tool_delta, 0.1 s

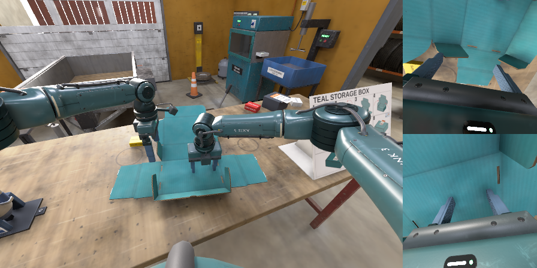R 9 473 396, -1 100 7, 99 0 13, 69. L -170 387 420, 2 100 -8, 12 -9 -99, 110. Base. Head -6 38. Camera 488, 0 61 79, 100 0 0

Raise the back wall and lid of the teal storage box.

R498500516499499500501 L500522502489500500499 B500500500 E500500
